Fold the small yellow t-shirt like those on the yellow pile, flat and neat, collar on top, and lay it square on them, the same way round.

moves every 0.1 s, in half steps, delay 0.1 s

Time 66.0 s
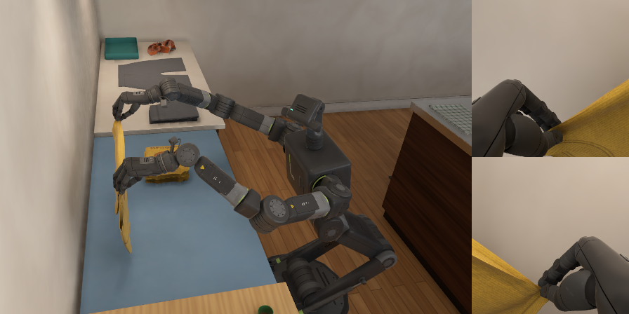C534 R397692594445582486420443480000t514541625i522549625m508554628r488547622l472549609e495703653 L423692490444582487580557519000t515463625i521448626m504447627r488453622l473451609e535707482

hold
hold
hold
hold
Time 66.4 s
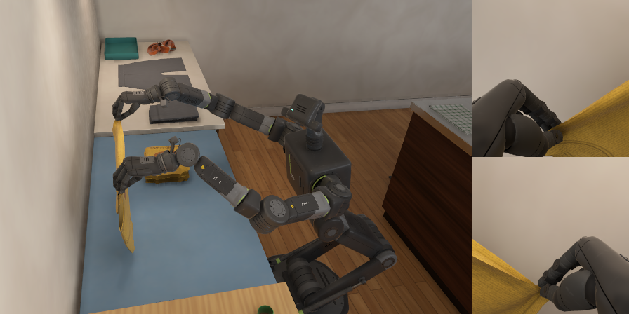C534 R397692594444582486420443480000t514541625i522549625m508554628r488547622l472549609e495703653 L423691490444582487579558519000t515463625i521448626m504447627r488453622l473451609e535707482

hold
hold
hold
hold
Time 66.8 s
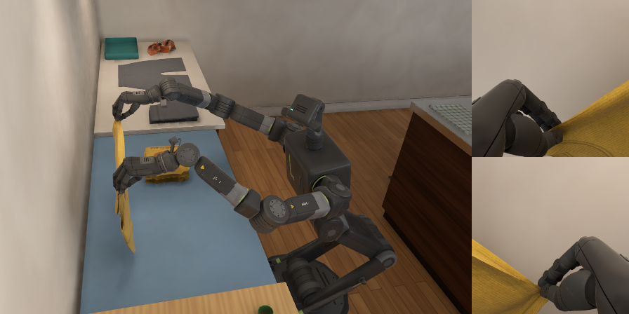C534 R397692594444582486420443480000t514541625i522549625m508554628r488547622l472549609e495703653 L423692490444582487579558519000t515463625i521448626m504447627r488453622l473451609e535707482

R508502503 L508500501
R514506503 L514506503
R521510506 L522512504
R527514507 L525516507
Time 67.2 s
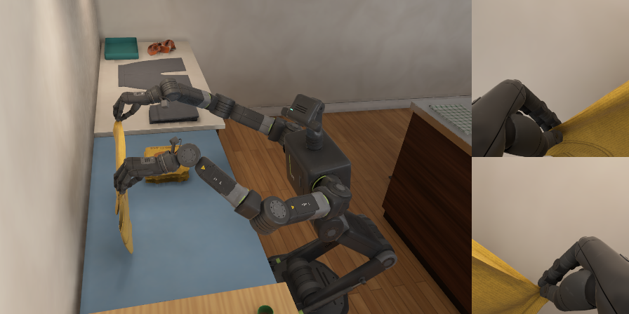C534 R398693594445582486420443480000t514541625i522549625m508554628r488547622l472549609e496704656 L425693490444582487579558519000t515463625i521448626m504447627r488453622l473451609e536709480

R533520507 L533520507
R537524510 L537522510
R541528512 L543528508
R545532513 L545532511
